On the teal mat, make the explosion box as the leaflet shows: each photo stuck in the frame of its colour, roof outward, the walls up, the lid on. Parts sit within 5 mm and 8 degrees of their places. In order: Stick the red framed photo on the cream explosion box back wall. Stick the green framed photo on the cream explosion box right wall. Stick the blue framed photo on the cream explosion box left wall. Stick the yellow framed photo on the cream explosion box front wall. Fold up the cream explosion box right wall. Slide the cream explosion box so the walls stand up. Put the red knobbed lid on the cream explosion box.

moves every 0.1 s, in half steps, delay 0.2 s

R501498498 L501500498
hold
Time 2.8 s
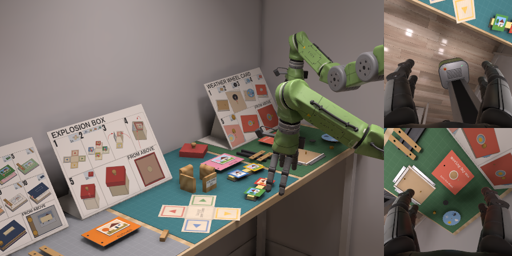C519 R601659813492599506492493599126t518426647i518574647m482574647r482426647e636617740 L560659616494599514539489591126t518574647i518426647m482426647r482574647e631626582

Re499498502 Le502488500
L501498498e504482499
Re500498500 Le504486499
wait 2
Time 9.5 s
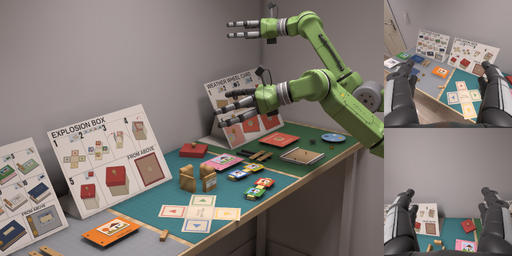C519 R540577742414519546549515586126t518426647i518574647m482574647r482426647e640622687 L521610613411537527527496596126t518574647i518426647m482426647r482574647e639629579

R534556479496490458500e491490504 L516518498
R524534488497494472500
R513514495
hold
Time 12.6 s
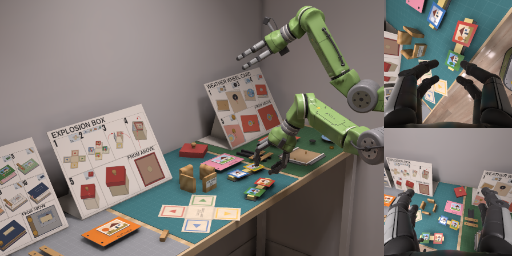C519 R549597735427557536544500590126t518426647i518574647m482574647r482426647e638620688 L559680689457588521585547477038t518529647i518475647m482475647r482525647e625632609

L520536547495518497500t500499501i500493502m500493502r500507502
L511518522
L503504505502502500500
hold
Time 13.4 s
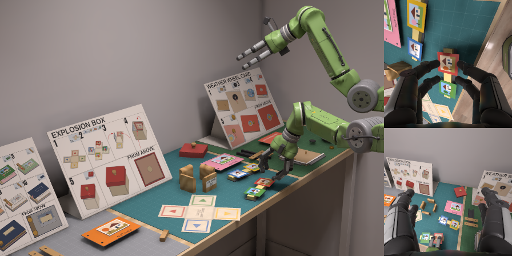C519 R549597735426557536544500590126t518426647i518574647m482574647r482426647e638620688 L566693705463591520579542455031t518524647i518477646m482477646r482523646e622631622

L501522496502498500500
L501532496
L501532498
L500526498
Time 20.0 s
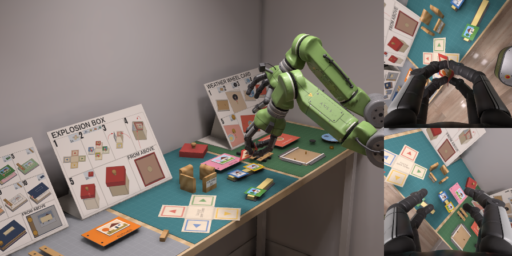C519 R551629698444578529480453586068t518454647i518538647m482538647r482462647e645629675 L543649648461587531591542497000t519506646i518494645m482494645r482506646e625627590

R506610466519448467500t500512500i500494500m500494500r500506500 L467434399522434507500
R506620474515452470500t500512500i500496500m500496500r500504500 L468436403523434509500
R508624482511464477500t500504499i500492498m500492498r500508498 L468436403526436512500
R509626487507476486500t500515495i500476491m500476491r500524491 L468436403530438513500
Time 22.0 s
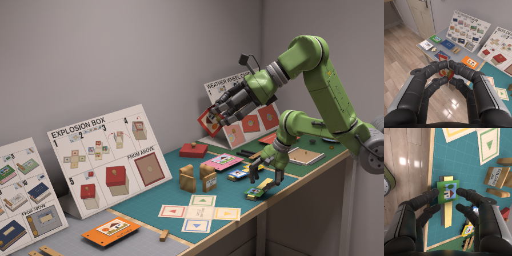C519 R555694685463591521421458544032t518476646i518524646m482524646r482476646e654646674 L513598570418557498497500600000t519506646i518494645m482494645r482506646e609624575

R500498502
L502498501
hold
hold
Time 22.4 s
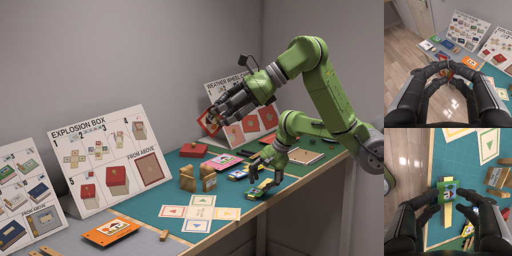C519 R554694685463591521421458544032t518476646i518524646m482524646r482476646e654646674 L512598570418557498498500600000t519506646i518494645m482494645r482506646e609624575

R503510497500502500500
R507522494500504500500
R505528495
R503530497
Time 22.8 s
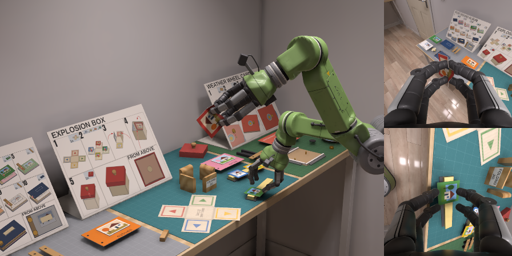C519 R555696685464591521421458545032t518476646i518524646m482524646r482476646e654646674 L512598570418557498498500600000t519506646i518494645m482494645r482506646e609624575

R500524500
R499516502
R497508503
R493500506
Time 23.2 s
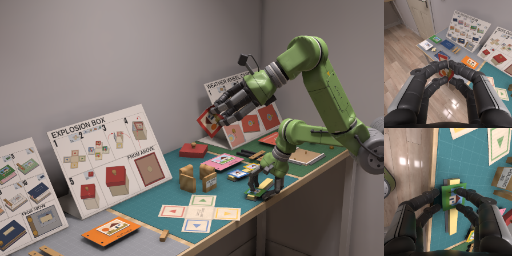C519 R555701685464591522422458546032t518476646i518524646m482524646r482476646e654648674 L512598570418557498498500600000t519506646i518494645m482494645r482506646e609624575

R491498506
R491498506
hold
hold
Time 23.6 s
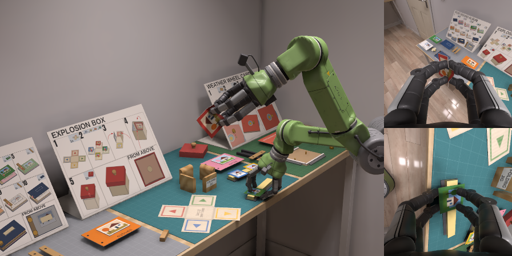C519 R553702686464591522422458546031t518476646i518524646m482524646r482476646e653648674 L512598570418557498498500600000t519506646i518494645m482494645r482506646e609624575

hold
hold
hold
hold
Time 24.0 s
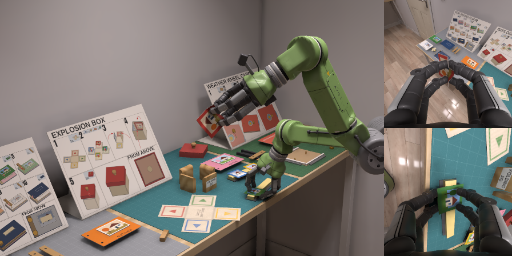C519 R552702686464591522422458546031t518476646i518524646m482524646r482476646e652648674 L512598570418557498498500600000t519506646i518494645m482494645r482506646e609624575

Lt499485492m501515493r501485493
hold
hold
R504498499t500504500i500496500m500496500r500504500
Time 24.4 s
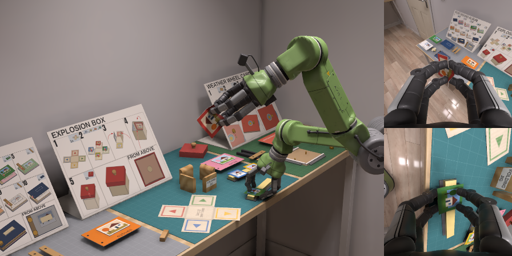C519 R552702686464591522422458546031t518476646i518524646m482524646r482476646e652648674 L512598570418557498498500600000t518506646i518494645m482494645r482506646e609624575

R506496499
R506494499t500504500i500496500m500496500r500504500
R506496499t500504500i500496500m500496500r500504500
R504496499t500504500i500496500m500496500r500504500
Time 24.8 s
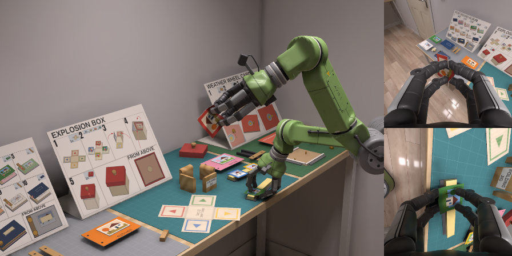C519 R553701686464591522422458546025t518480646i518521646m482521646r482479646e653648674 L512598570418557498498500600000t518506646i518494645m482495645r482506646e609624575

R504496499t500504500i500496500m500496500r500504500
R504496499t500504500i500496500m500496500r500505500
R504496499t500504500i500496500m500496500
R504496499t500504500i500496500m500496500r500505500
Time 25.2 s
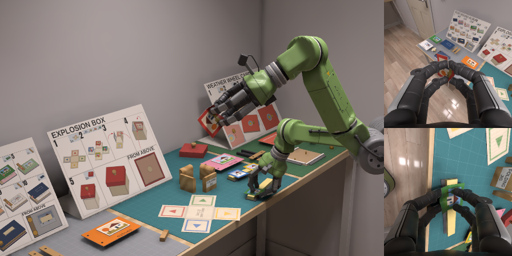C519 R554701685464591522422458546016t518484646i518516646m482516646r482483646e653648674 L512598570418557498498500600000t518506646i518494645m482495645r482506646e609624575

R504496499t500504500i500496500m500496500r500505500
Rt500504500i500496500m500496500r500505500
Rt500504500i500496500m500496500r500505500
Rt500504500i500495500m500495500r500505500
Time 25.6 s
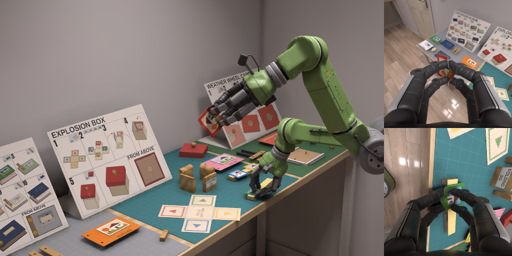C519 R554700685464591522422458546007t518489646i518512646m482512646r482489647e654647674 L512598570418557498498500600000t518506646i518494645m482495645r482506646e609624575

Rt500504500i500495500m500495500r500505500
Rt500504500i500495500m500495500r500504500
Rt500504498i500494497m500494497r500507497
Rt500509495i500486493m500487493r500514492
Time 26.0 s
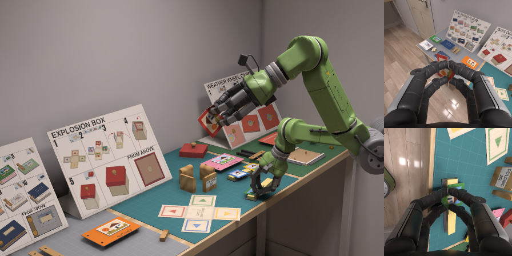C519 R554700685464591522422458546000t518493647i518508647m482508647r482493647e654647674 L512598570418557498498500600000t518506646i518494645m482495645r482506646e609624575

R500500500505500497500t500513493i500481489m500481489r500521488
R500498498513500493500r500519489
R499496496520500489500
R499494494523502486500t500511494m500483491
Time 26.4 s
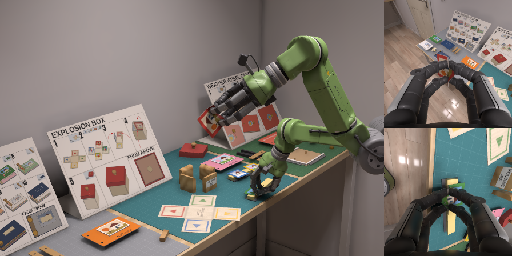C519 R554700685466591524421458545000t518494646i518507646m482507646r482494646e653647674 L512598570418557498497500600000t518506646i518494645m482495645r482506646e609624575

R499494494525500486500i500483491
R499492494524500488500r500518491
R499488496518500489500
R500482498511500493500
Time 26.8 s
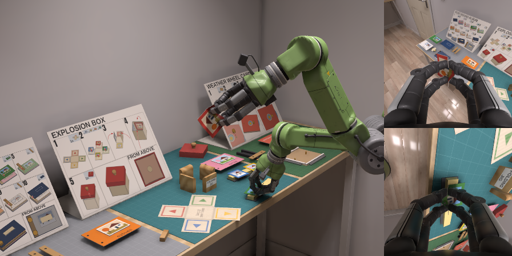C519 R553699684474588539417459538000t518494646i518506645m482506646r482495646e647646672 L512598570418557498497500600000t518506646i518494645m482495645r482506646e609624575

R502472500
R502464501498500500500
R503458503493500504500
R505456503489500507500
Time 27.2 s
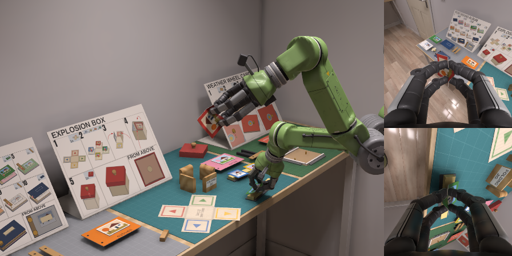C519 R553695684478586545415460535000t518494646i518506645m482506646r482495646e643645670 L512598570418557498498500600000t518506646i518494645m482495645r482506646e609624575

R503460503489500507500
R503470503491500504500
R502484501
hold
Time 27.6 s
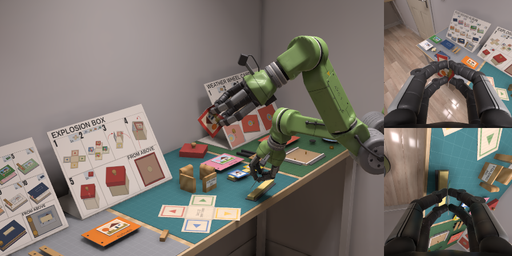C519 R553686684474588539417459538000t518494646i518506645m482506646r482494646e645643671 L512598570418557498498500600000t518506646i518494645m482495645r482506646e609624575

hold
R497466505493510512500 Lt500485492i500516492r500484492
R494430508485520524500
R492410508477528534500
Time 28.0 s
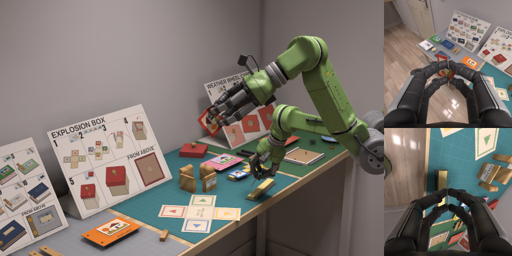C519 R553685685473589538418459539000t518494646i518506645m482506646r482494646e646642671 L512598570418557498497500600000t518506646i518494645m482495645r482506646e609624575

R492404510471534542500
R490406511466538545500
R492412510461538544500
R492416508459538543500
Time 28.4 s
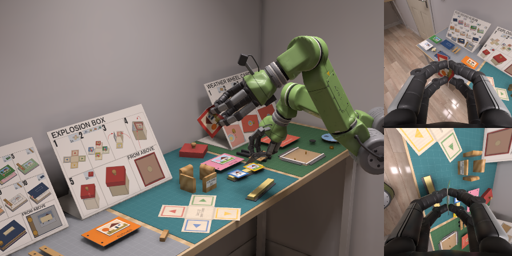C519 R551665686456585530443448564000t518494646i518506645m482506646r482494646e650640673 L512598570418557498498500600000t518506646i518494645m482495645r482506646e609624575

R492418508457536541500
R492418508455534542500
R492414510454532540500t500512494i500484492
R490408511451530537500
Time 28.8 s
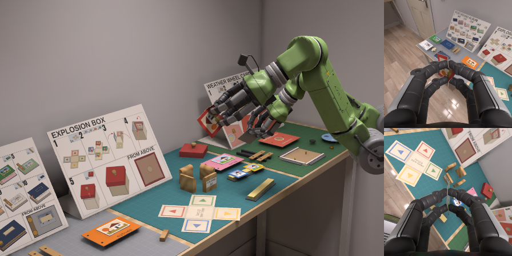C519 R548647688437575519480460590000t518494646i518506645m482506646r482494646e654638674 L512598570418557498498500600000t518506646i518494645m482495645r482506646e609624575

R490404511453526534500
R492418508463518527500
R493436506476512518500
R497462503488506509500
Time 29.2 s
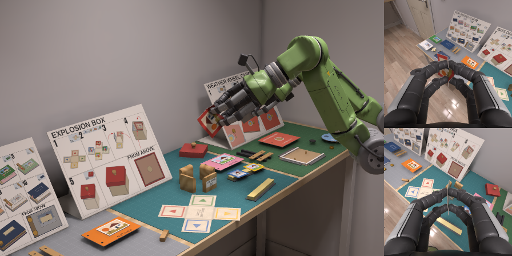C519 R545627690421561511507492599000t519494646i518506646m482506646r482494646e656635675 L512598570418557498498500600000t518506646i518494645m482495645r482506646e609624575

hold
hold
hold
B502502496
B510507486
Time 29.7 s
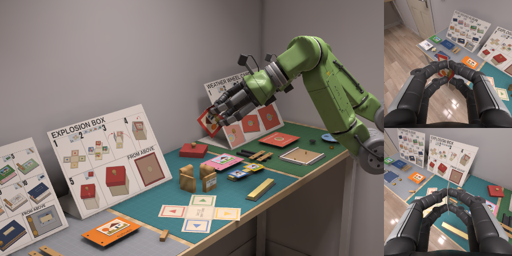C519 R544620690418557509511500599000t519494646i518506646m482506646r482494646e654634675 L512598570418557498498500600000t518506646i518494645m482495645r482506646e609624575

R500500500 B521513471
B531520457
B540525445
B547529435
